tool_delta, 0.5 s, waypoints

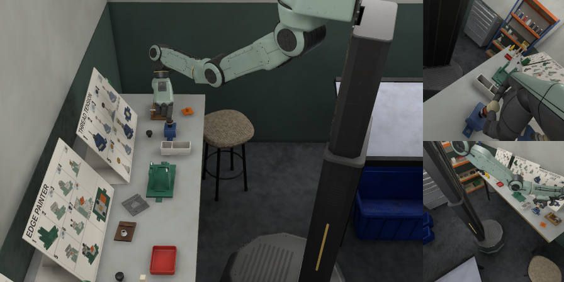R -188 1217 1542, -2 100 0, 8 0 -100, 12, tips 24 34 129, 24 76 131, 8 54 76, -13 52 67. Base. Camera 1313, 0 66 75, 100 1 0

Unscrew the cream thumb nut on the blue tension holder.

R500497500502501589506t499495500i500505500m500500500r500499501 B500500500
